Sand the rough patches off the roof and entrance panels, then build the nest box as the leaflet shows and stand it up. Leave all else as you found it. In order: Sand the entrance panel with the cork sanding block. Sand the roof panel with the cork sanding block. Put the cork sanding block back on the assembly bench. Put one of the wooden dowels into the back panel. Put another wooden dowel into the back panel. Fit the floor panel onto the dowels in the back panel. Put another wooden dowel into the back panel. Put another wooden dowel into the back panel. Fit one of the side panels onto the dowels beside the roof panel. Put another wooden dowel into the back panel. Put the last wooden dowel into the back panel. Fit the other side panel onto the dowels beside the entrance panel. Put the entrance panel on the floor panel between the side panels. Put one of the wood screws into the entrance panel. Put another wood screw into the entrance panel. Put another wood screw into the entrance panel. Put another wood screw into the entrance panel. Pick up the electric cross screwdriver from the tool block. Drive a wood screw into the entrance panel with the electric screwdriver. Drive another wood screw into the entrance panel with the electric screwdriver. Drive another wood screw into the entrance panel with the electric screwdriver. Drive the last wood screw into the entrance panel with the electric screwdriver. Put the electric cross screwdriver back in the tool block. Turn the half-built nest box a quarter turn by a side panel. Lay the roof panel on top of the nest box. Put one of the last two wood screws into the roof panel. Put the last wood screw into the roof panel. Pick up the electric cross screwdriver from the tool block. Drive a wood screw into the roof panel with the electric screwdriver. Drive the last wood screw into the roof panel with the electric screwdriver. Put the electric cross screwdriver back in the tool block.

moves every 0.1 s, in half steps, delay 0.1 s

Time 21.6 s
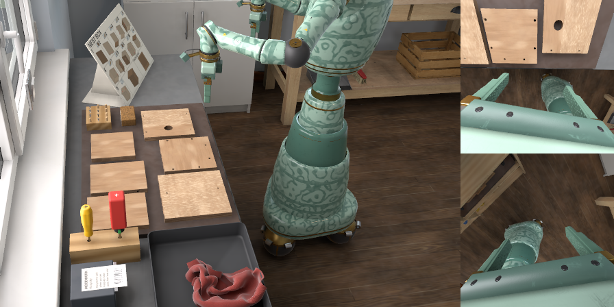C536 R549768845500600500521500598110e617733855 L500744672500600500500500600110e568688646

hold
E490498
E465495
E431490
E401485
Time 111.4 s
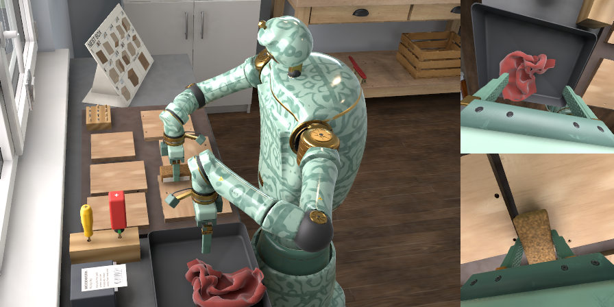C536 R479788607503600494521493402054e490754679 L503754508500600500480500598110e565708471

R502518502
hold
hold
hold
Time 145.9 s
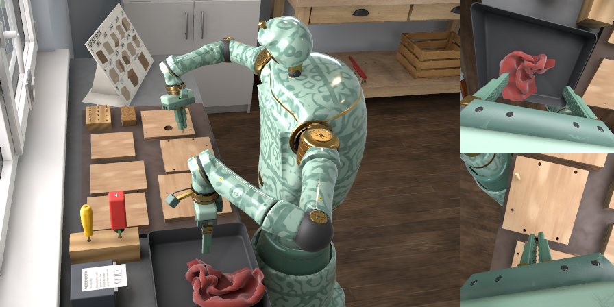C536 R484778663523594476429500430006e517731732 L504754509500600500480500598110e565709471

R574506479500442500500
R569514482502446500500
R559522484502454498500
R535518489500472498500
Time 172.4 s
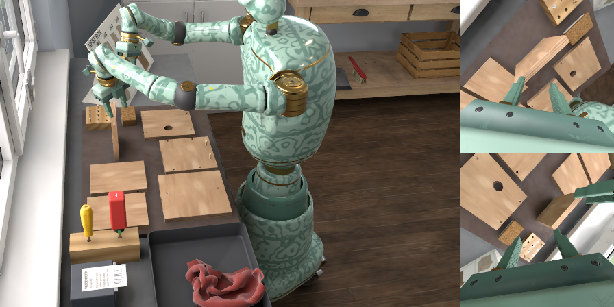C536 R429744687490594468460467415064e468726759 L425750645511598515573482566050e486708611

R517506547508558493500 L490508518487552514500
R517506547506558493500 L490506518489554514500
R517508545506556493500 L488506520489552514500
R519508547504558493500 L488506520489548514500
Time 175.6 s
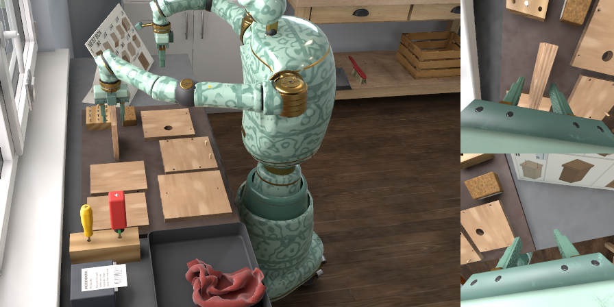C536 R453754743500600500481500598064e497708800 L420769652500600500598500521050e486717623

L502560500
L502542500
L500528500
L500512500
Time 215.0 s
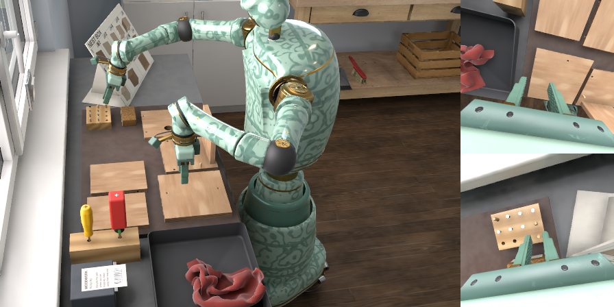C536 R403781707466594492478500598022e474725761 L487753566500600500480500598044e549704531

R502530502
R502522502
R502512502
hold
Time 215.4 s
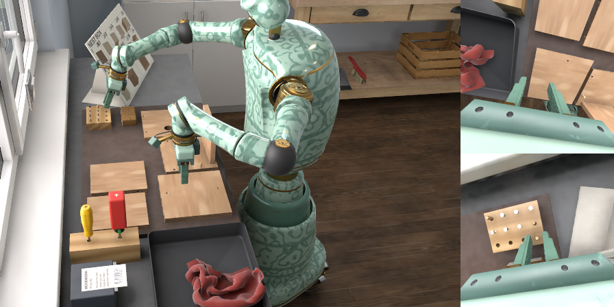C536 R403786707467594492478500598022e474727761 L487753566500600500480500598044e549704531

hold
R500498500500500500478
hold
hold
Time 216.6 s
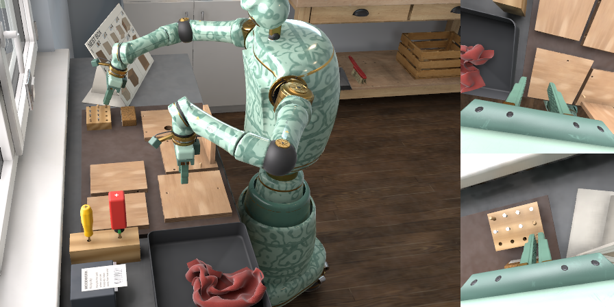C536 R403782707467594492478500598006e474725761 L487753566500600500480500598044e549704531

R544458446500472500500
R565472424500460500500
R577492410500454500500
R583502401500450500500
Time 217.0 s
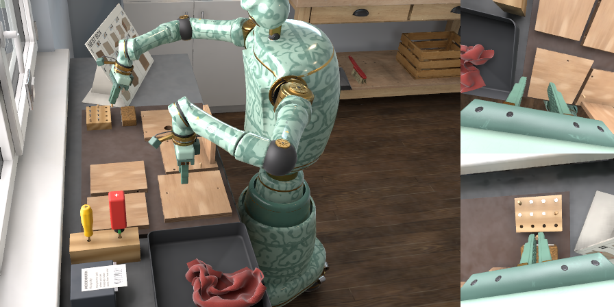C536 R415776692470594484454500589006e474724760 L487753566500600500480500598044e549704531

R585504400500448500500
R585504402500448500500
R584506404500448500500
R584504404500448500500
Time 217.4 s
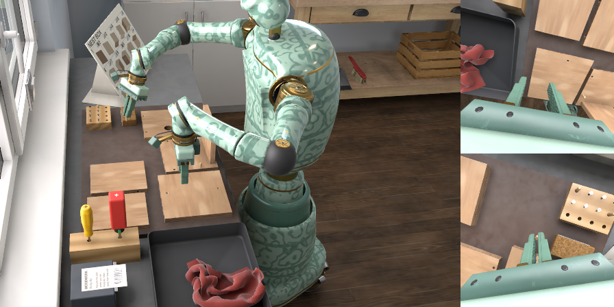C536 R432777672477594474424500565006e471726753 L487753566500600500480500598044e549704531

R584504404500448500500
R584504406500450498500
R586504404500448498500
R586502404500448500500
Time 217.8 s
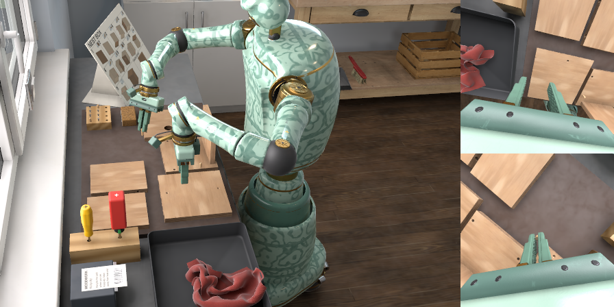C536 R447778654488594469407500538006e468728744 L487753566500600500480500598044e549704531

R588502404500448500500
R585504408500450500500
R583506409498450500500
R580514415498454500500
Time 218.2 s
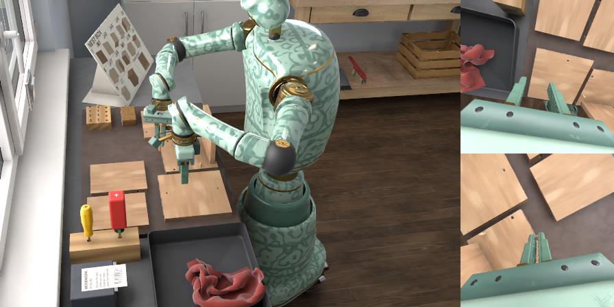C536 R467779631502594466400501496006e467731722 L487753566500600500480500598044e549704531

R569522427498460500500
R542516456500476502500
R516506485
R500500500
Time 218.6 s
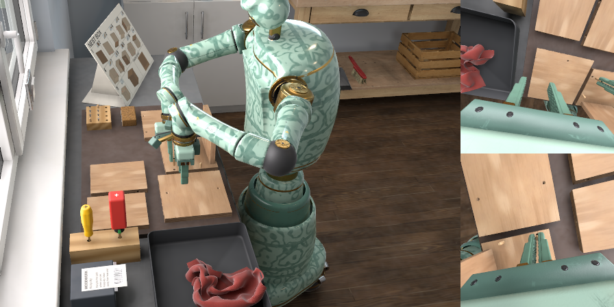C536 R476782621508594467403500477006e469734712 L487754566500600500480500598044e549704531

R500500502498500500500
hold
hold
R502510502
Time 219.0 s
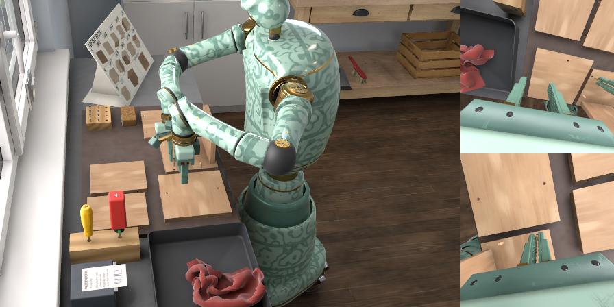C536 R476782621508594466403500477006e469734712 L487753566500600500480500598044e549704531

R503520503502500500500
R502518500
R500510498
R501504496
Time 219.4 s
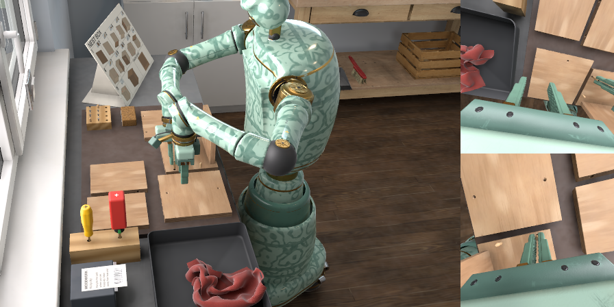C536 R477785621508594467403500477006e470736712 L487753566500600500480500598044e549704531

R503504497
R502506500
R500508502
R500506502
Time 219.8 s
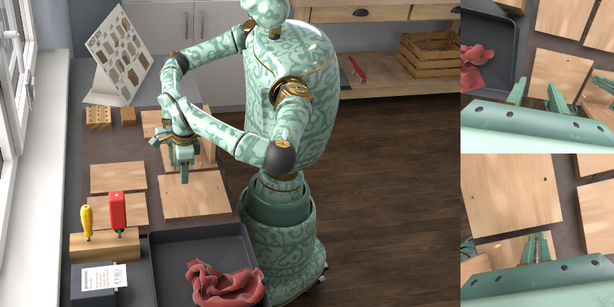C536 R477786621508594467403500477006e470737711 L487753566500600500480500598044e549704531

hold
hold
hold
hold
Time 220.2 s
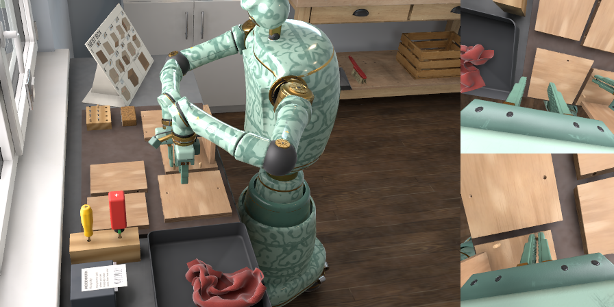C536 R477787621508594467403500477006e470737711 L487753566500600500480500598044e549704531

hold
hold
R502500500
hold
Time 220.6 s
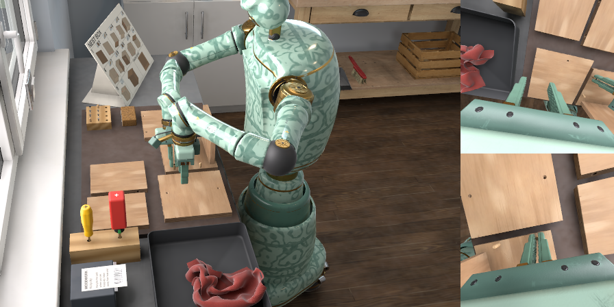C536 R477787621508594468403500477006e470737711 L487753566500600500480500598044e549704531

hold
hold
hold
R500502500
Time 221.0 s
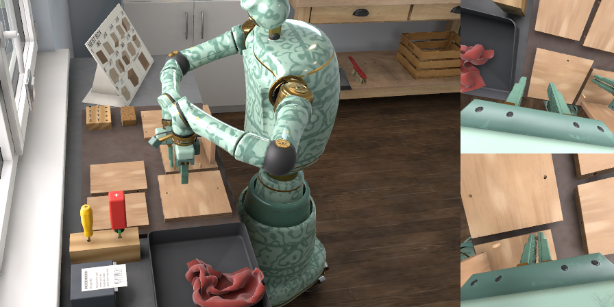C536 R477787621508594467403500477006e470737711 L487753566500600500480500598044e549704531

R500504500500498500512
hold
hold
R502500500
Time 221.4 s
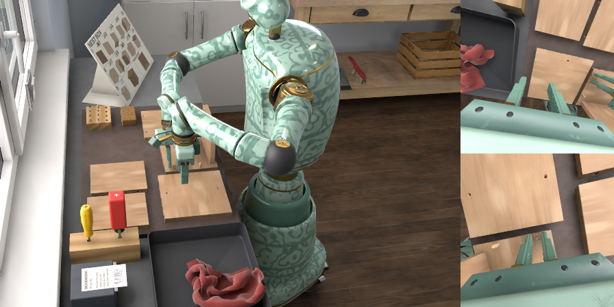C536 R477788621508594467403500476018e470738711 L487753566500600500480500598044e549704531

R502496500502502500500
R502476500514502503500
R502458500525500507500
R502466500521500507500
R502484500510500502500
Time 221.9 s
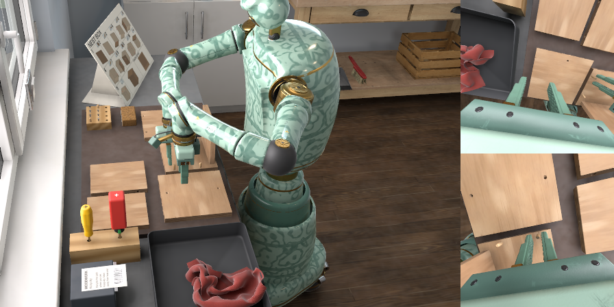C536 R477784621506597476403500476018e469731707 L487753566500600500480500598044e549704531

hold
R500500502500500500482
R500500500
hold
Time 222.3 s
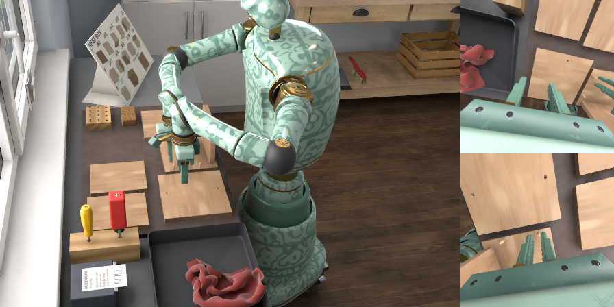C536 R477782621505598480403500477000e469729704 L487753566500600500480500598044e549704531

hold
R500500500
R500510500
R502522500
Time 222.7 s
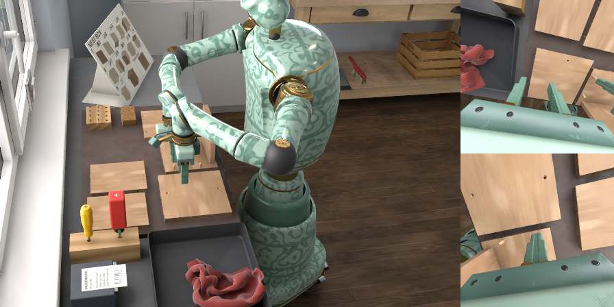C536 R477783621505598480403500477000e469729704 L487753566500600500480500598044e549704531

R502530500
R502528500
R500522502
hold
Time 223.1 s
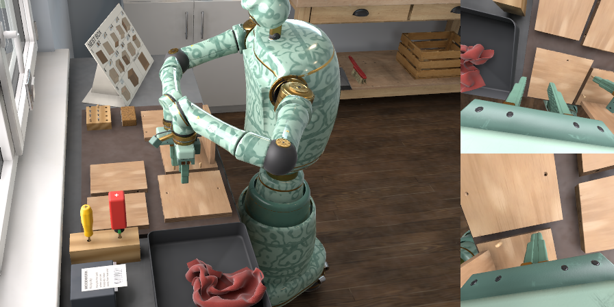C536 R477786621505598479403500476000e470731705 L487753567500600500480500598044e549704531

hold
L498500500
hold
hold
hold
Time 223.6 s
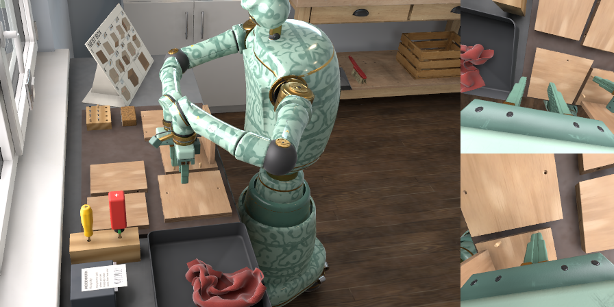C536 R477786621505598479403500476000e470732705 L487753567500600500480500598044e549704531

R500492498
R502472500
R502468498
hold
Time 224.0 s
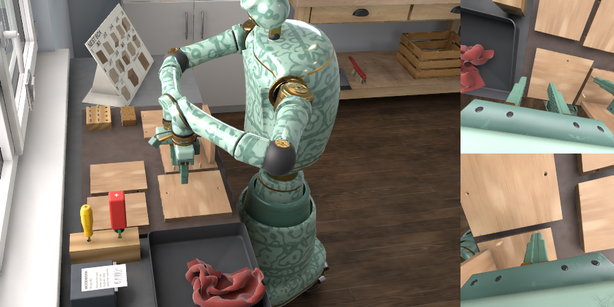C536 R477783621505598480403500477000e469729704 L486754566500600500480500598044e549704531

hold
hold
hold
hold
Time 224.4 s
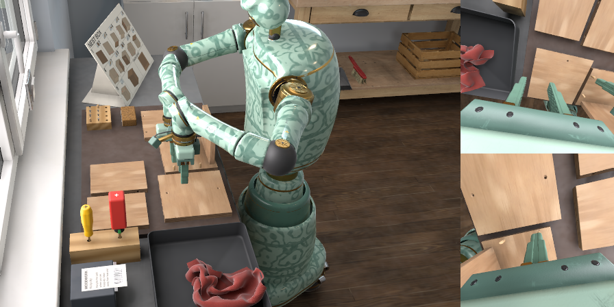C536 R477782621505598480403500477000e469729704 L487753566500600500480500598044e549704531

R500498500
R500496500
hold
hold
R500500502
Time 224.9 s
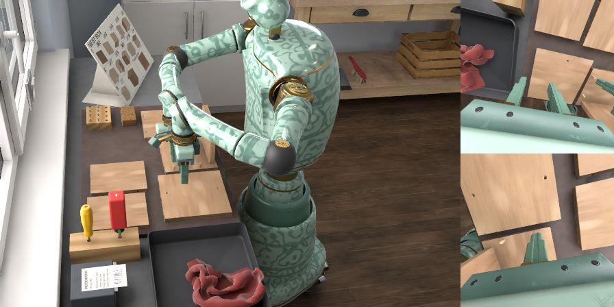C536 R477782621505598480403500477000e469728704 L487753566500600500480500598044e549704531

hold
R500486500 L500486500
R502462500 L502462500
R502456500 L502458500
R502476500 L502476502
hold
